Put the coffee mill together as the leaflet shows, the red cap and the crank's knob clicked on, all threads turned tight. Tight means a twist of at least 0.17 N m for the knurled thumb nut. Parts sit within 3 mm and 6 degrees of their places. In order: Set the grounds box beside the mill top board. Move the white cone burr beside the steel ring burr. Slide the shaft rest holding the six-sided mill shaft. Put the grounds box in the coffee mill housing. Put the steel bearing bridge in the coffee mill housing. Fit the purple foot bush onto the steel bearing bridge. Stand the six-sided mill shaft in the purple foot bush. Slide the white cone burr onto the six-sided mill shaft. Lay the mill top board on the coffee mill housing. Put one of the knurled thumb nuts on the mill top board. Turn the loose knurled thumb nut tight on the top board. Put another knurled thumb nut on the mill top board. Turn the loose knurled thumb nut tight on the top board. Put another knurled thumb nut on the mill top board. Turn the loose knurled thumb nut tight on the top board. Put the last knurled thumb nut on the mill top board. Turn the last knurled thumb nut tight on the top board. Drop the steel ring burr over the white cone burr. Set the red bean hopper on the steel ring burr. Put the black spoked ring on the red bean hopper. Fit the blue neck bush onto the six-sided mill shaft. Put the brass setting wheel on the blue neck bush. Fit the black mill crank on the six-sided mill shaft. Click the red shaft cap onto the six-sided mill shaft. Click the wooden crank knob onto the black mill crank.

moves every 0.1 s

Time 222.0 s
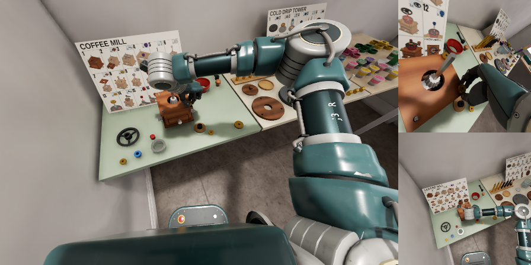C557 R488601352501600499559500581014t506532623i524563625m506560624r490542556l478541551e553538320

R497496501t501499500i500502500m500502500
R498491500t502499499i500503500m500502499
R498487500t503495499i500506500m500505499r500500502l500499501e501491498
R499487499t507491500i500508500m500509500r500499504l501498503
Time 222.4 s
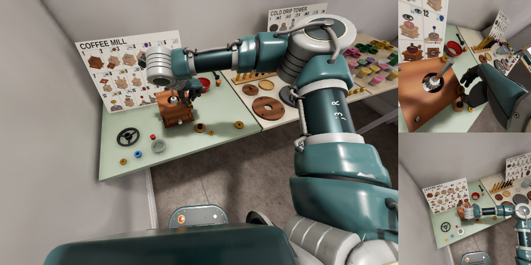C557 R488598352501600500559500581022t508528623i524567625m506564623r490542557l478541552e553536320

R499490498t507492501i500505500m500508501r500499507l501498505
R499494499t505496502i500502501
R499497499t503500501m500501501r500499504
Rr500499503l500500502
Rr500500502
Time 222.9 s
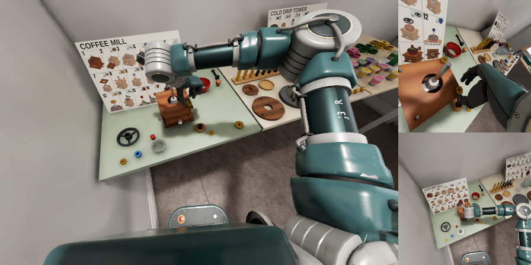C557 R488596352501600499559500581033t514523624i524571626m506571625r491540564l479539557e553535319

R501499498r500500502l500500502
R510500494500497500500l500500502
R521502487500494500500
R531508479500490500500
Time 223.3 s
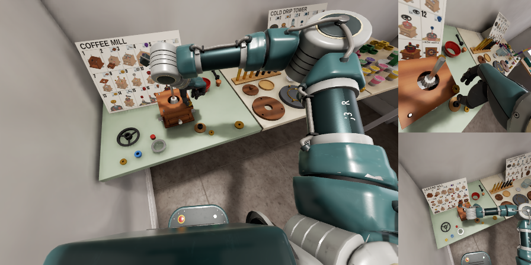C557 R493596350501600499556500583033t515523624i524571626m506570625r491540566l479539559e559535318

R534514472500486500500
R534522470500483500500e547507483
R530527470500482500500
R526533473500483500500
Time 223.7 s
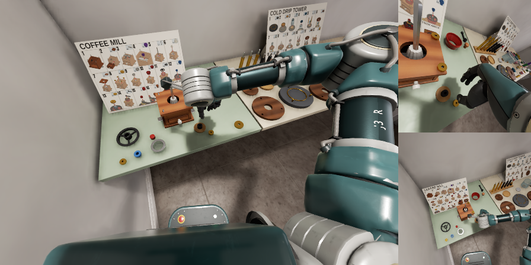C557 R506604339500600500536500593033t515523624i524571626m506570625r491540566l479539559e577537312

R522537477500485500500
R515535485500489500500
R507528491500493500500
R502518496
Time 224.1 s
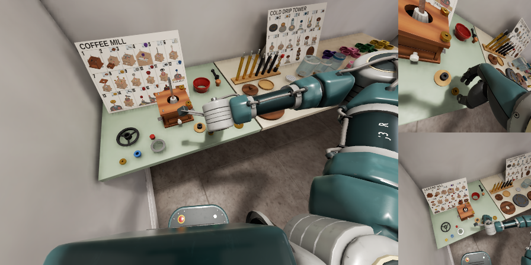C557 R512618332500600500520500598033t515523624i524571626m506570625r491540566l479539559e587546307

R500510498e500502500
Re500498500
R499500500
hold
hold
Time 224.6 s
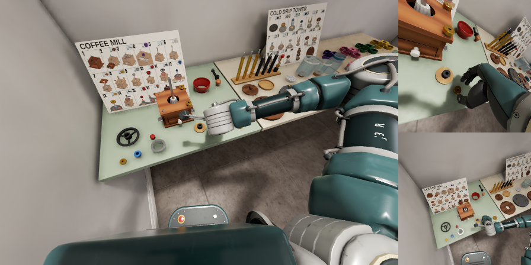C557 R513621332500600500519500598033t515523624i524571626m506570625r491540566l479539559e587547308

hold
R498505499
R497511500499500500500
R498515500
R499514499
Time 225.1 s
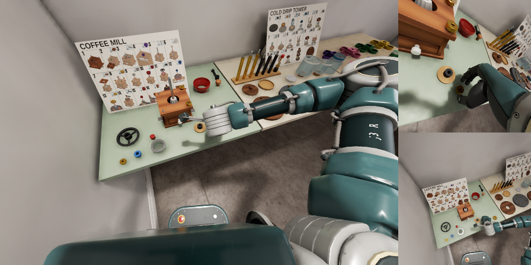C557 R512624332500600499519501598033t515523624i524571626m506570625r491540566l479539559e586549308

R499509499
R499504499
hold
hold
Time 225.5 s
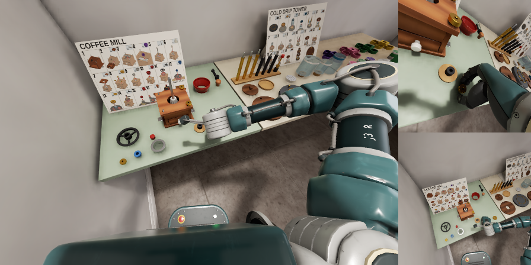C557 R512627332500600499519501598033t515523624i524571626m506570625r491540566l479539559e586551309

hold
Rt500505500i500494500m500495500
hold
Ri500493500m500495500
Rt500504500i500494500m500495500
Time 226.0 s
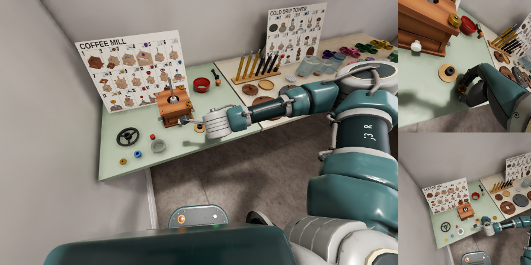C557 R512627332500600499519501598022t515527624i524564626m506565625r491540566l479539559e586551309

Rt500504500i500494500m500495500
Rt500499500i500498499m500495500
R499500499m500498500
Rt501508498i499495498m500498498
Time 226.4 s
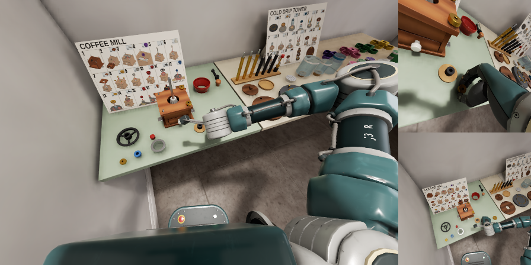C557 R512627332500600499519501598020t514526625i524562625m506561626r491540566l479539559e586551309

Rt502516496i499492498m500497498r500500497l500500498
Rt502518495i499492498m500495497l501500497
Rt502516496i498491498
Rm500494498r500500497l501501497
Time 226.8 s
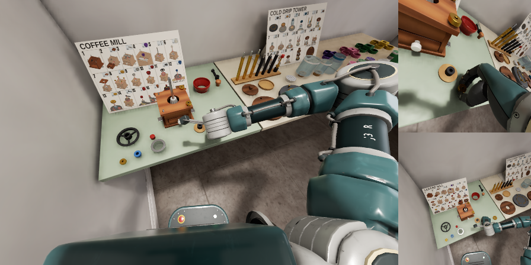C557 R512627332500600499519501598017t515530624i525562626m506561624r491540563l479539557e586551309

Rt501511497i498491498m500496499
Rr500500497l500500498
Rr499500497l500500498
R499492499l500500498
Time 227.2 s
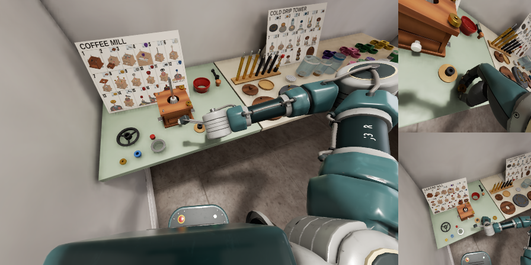C557 R512627332500600499519501598017t514529624i524561626m506561625r490540559l479540554e586551309

R499479499500498499500
R495464504500495499500r500501498l500501498e505476495
R489454512500491500500e503471494
R481450522500487500500t502513497e500471495
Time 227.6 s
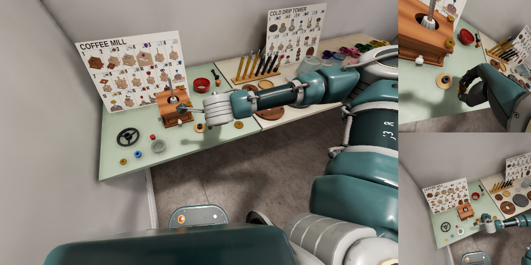C557 R510612335500600499511501599017t514529624i524561626m506561625r490541557l478541552e587543307

R477454530500484500500t502512497r500501499l500501499e497476497
R473460535500482500500r500502499
R470466539500481500500t502513497
R467472541500481500500t502512497
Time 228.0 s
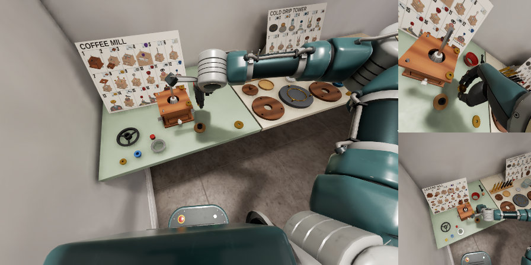C557 R499596351501600498485502599017t514529624i524561626m506561625r490542556l478542551e583535308

R465478543501481500500t502514496i498491497m500495498r499501500
R462485542501481500500t502515495i498490496e471499515
R458492541501481500500t502517495i498489496m500494497e465502517
R454497536501482500500e458507519
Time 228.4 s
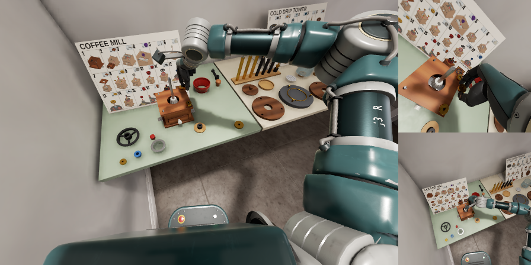C557 R483591368502600499459502591016t514530624i524561626m506561625r489543556l478542551e571534314

R449503529500484500500e455512518
R446508517500487500500e452513516
R444512501501491500500e453510512
R451512487e462505507
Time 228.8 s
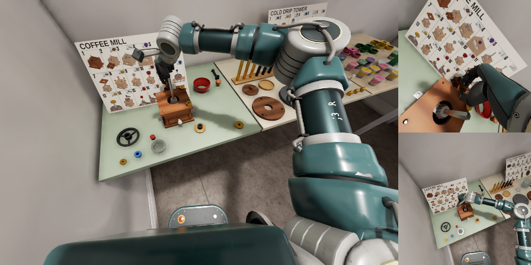C557 R461594373502600499445502583016t514530624i524561626m506561624r489543556l478542551e552537320

R463510480501499500500
R478508483t502511497i499492497m500497499
R491507491
R498505497
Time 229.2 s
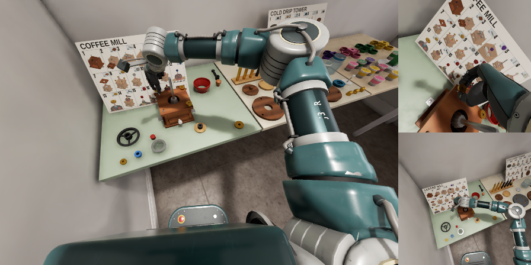C557 R454597369502600499445502583017t515529624i525561626m507561625r489543556l478542551e545538321

R500503499t502512497
hold
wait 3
R500500499
R501502499
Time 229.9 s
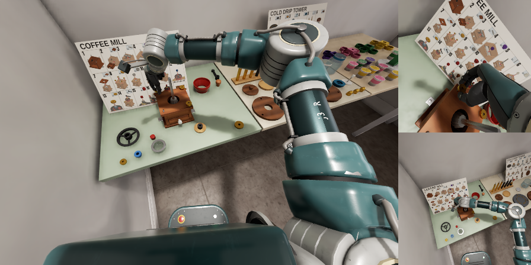C557 R454598369502600499445502583017t515529624i525561626m507561625r489543556l478542551e545539321

R501503499
R500503499
R499502499
R499502499
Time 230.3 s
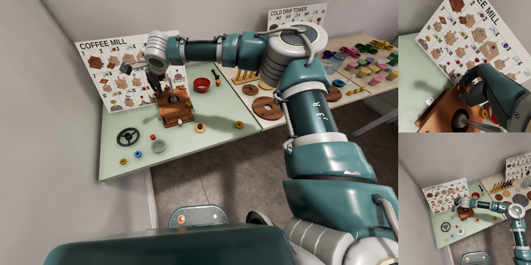C557 R454599369502600499445502583017t515529624i525561626m507561625r489543556l478542551e545539321

R499503499
R499503499
hold
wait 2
R500501499
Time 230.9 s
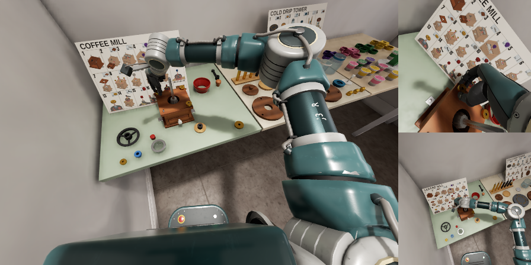C557 R454600369502600499445502583017t515529624i525561626m507561625r489543556l478542551e545540321

R500502499500503500500
R500502499500522500500e488508502
R500501499500539500500
R499501499501532500500
